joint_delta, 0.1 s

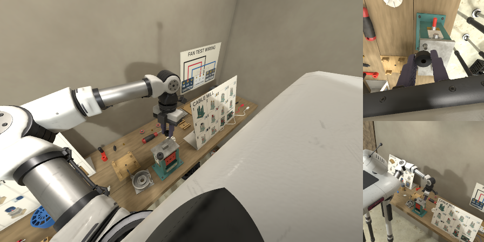R joints -21 110 81 119 64 96 -27, 533 -238 203, -5 15 -99, -95 -31 0, 26. Torso joints 662. Base. Camera 231 -54 608, 54 -48 -69, -66 -75 0

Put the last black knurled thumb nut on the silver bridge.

R503497512510505486472492 B500500500
